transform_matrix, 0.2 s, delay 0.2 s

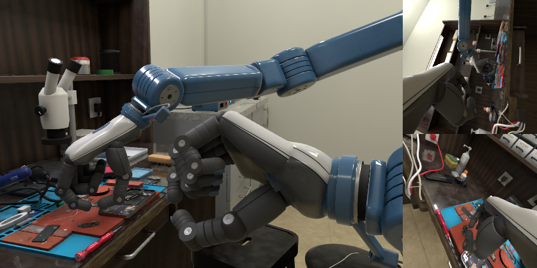R 838 325 37, 3 4 -100, 84 53 5, 0, tips 25 51 154, 26 82 156, 9 62 105, -14 57 94, -30 55 85. L 601 504 141, 86 25 -45, -48 69 -54, 3, tips 25 -49 155, 25 -84 157, 9 -62 105, -14 -57 94, -30 -56 85. Camera 441 861 307, 30 -94 -18, -95 -31 0
right matrix: -0.535 0.844 0.030 0.838 0.845 0.534 0.040 0.325 0.018 0.047 -0.999 0.037; gripper: 0.000; thumb: 0.025 0.051 0.154; index: 0.026 0.082 0.156; middle: 0.009 0.062 0.105; ring: -0.014 0.057 0.094; little: -0.030 0.055 0.085
left matrix: -0.174 -0.482 0.859 0.601 -0.681 0.689 0.249 0.504 -0.712 -0.541 -0.448 0.141; gripper: 0.003; thumb: 0.025 -0.049 0.155; index: 0.025 -0.084 0.157; middle: 0.009 -0.062 0.105; ring: -0.014 -0.057 0.094; little: -0.030 -0.056 0.085

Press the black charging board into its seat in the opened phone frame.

right matrix: -0.542 0.840 0.026 0.847 0.840 0.541 0.038 0.322 0.018 0.042 -0.999 0.012; thumb: 0.025 0.054 0.152; index: 0.026 0.079 0.156; middle: 0.009 0.062 0.103; ring: -0.014 0.057 0.091; little: -0.030 0.056 0.083
left matrix: -0.174 -0.482 0.859 0.601 -0.680 0.689 0.249 0.504 -0.712 -0.541 -0.448 0.141; thumb: 0.024 -0.049 0.155; ring: -0.014 -0.057 0.093
